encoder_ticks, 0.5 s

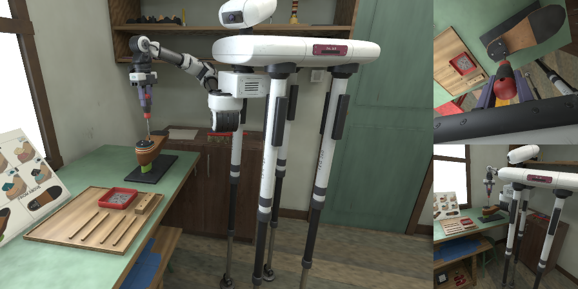R joints 97 112 -58 118 -52 106 76, 526 -169 331, -3 2 -100, -69 -72 0, 31. Torso joints 656. Base. Camera 567 874 521, -30 -89 -35, -95 31 2
3157,3321,1391,3386,1452,3256,2913,31,656,0,0,2048

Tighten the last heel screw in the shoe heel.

3171,3324,1392,3398,1449,3227,3635,22,656,0,0,2048
